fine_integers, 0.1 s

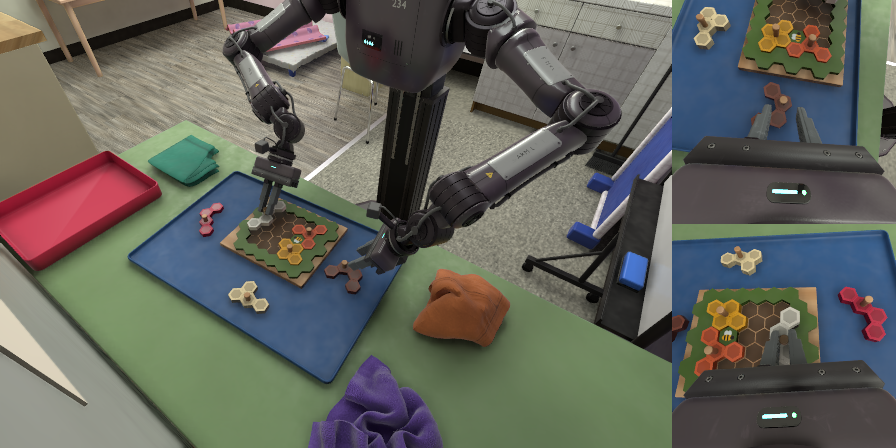R 545 -46 67, 66 15 -74, 22 -98 0, 12. L 524 230 69, 15 -61 -78, -97 -23 0, 36. Base. Camera 950 504 710, -54 -43 -73, -63 78 1
54529,-4607,6710,-28385,-3185,-10974,1196,52352,23049,6886,20553,-16348,7315,3562,0,0,0

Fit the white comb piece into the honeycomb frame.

54521,-4625,6436,-28382,-3200,-10975,0,52336,23064,6880,20562,-16343,7315,3562,-1,-16,1
